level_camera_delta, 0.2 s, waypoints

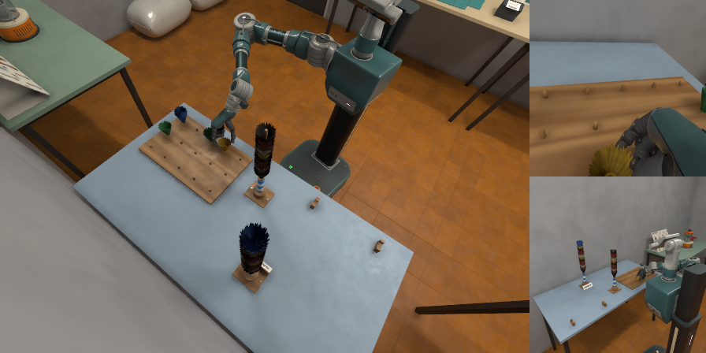R -116 845 642, 14 89 -44, -95 -1 -32, 33, tips 15 14 125, 15 81 126, 6 43 74, -10 40 66, -21 39 59. Base. Camera 898, 6 87 49, 100 -6 0

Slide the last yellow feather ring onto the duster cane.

R500500500500500500499t501499500i501497500m500500499r500500500l500500500 B500500500
